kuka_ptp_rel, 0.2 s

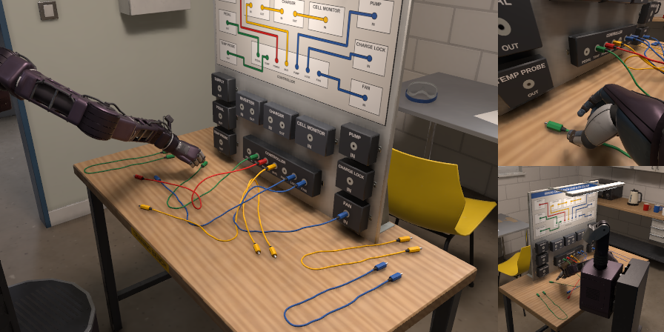R joints 34 67 -63 89 13 -47 146, 527 -431 851, 61 22 -76, 25 -97 -8, 15, tips 13 20 104, 12 59 105, 6 36 62, -8 34 55, -18 33 50. Torso joints 710. Base. Camera -534 -1477 1568, 71 55 -45, 61 -79 0

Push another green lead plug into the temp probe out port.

PTP_REL {A1 0.78, A2 -3.15, A3 0.00, A4 -3.26, A5 -2.35, A6 -0.05, A7 -0.91}
GRIP(14.6)
